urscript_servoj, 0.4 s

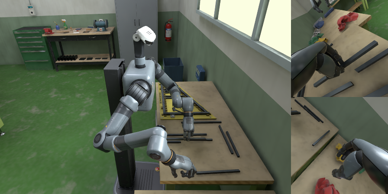R joints -37 35 54 133 78 -83 -21, 300 -519 176, 5 2 -100, 98 18 5, 41, tips 17 18 124, 26 76 125, 6 76 125, -13 41 66. L joints 34 24 -67 120 40 -64 2, 345 -152 60, 0 -7 -100, -9 99 -7, 5, tips 16 -36 123, 24 -58 124, 6 -58 124, -13 -42 57. Torso joints 707. Base. Camera 231 -1091 909, -12 85 -51, 99 12 -4
servoj([-0.6497, 0.6169, 0.9496, 2.3219, 1.3686, -1.4403, -0.3748]) # right
rq_move(145) # right
set_thumb([0.017, 0.018, 0.124]) # right
set_index([0.026, 0.076, 0.125]) # right
set_middle([0.006, 0.076, 0.125]) # right
set_ring([-0.013, 0.041, 0.066]) # right
servoj([0.5943, 0.4191, -1.1748, 2.1004, 0.7006, -1.1083, 0.0415]) # left
rq_move(241) # left
set_thumb([0.016, -0.036, 0.123]) # left
set_index([0.024, -0.058, 0.124]) # left
set_middle([0.006, -0.058, 0.124]) # left
set_ring([-0.013, -0.042, 0.057]) # left
set_torso([0.707])
set_base([0.000, 0.000, 0.0000])

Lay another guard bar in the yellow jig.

servoj([-0.6506, 0.6155, 0.9511, 2.3224, 1.3696, -1.4406, -0.3762]) # right
set_thumb([0.016, 0.017, 0.123]) # right
servoj([0.5626, 0.6763, -0.9794, 2.2050, 0.9629, -1.0949, -0.1511]) # left
rq_move(255) # left
set_thumb([0.022, -0.070, 0.105]) # left
set_index([0.023, -0.040, 0.116]) # left
set_middle([0.006, -0.039, 0.114]) # left
set_ring([-0.013, -0.041, 0.057]) # left
set_base([0.000, 0.000, -0.0001])
